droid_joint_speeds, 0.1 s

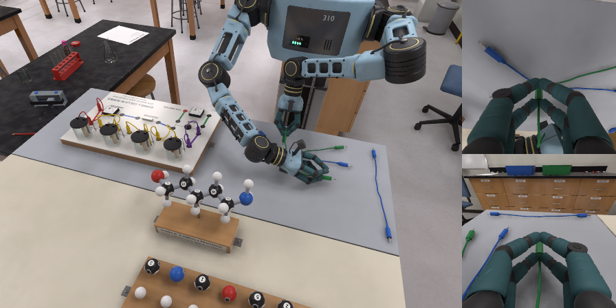R joints 51 18 -79 68 136 -45 -4, 456 120 904, -13 94 -31, 99 14 0, 0, tips 19 -4 131, 19 7 131, -19 9 132, -19 -8 132. L joints 95 6 -113 122 -112 77 -144, 305 -21 922, 27 2 -96, -8 100 0, 0, tips 19 6 130, 19 -5 131, -19 -8 131, -19 8 131. Torso joints 749. Base. Camera 1126 14 1585, -68 -20 -70, -29 96 2

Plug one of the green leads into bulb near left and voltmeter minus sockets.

[0.38, 0.65, -0.02, 0.75, 0.12, -0.03, 0.42, 1.00, 0.000, 0.000, 0.000, 0.000, 0.000, 0.000, 0.000, 0.000, 0.000, 0.000, 0.000, 0.000, 0.13, 0.46, -0.14, 0.42, -0.13, -0.07, -0.03, 1.00, 0.000, 0.000, 0.000, 0.000, 0.000, 0.000, 0.000, 0.000, 0.000, 0.000, 0.000, 0.000, 0.002, 0.000, 0.000, 0.00]
